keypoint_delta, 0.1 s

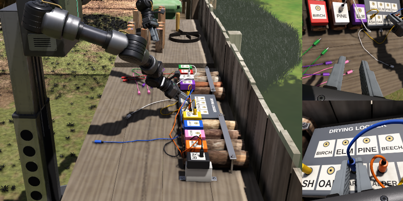R 180 763 1686, 80 58 12, 14 1 -99, 12. L 25 556 2038, 31 85 -43, -38 -31 -87, 27. Base. Camera 1701, 0 42 91, 100 0 0

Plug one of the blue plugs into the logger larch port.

R500506500500501488497501513 L500500500 B500500500
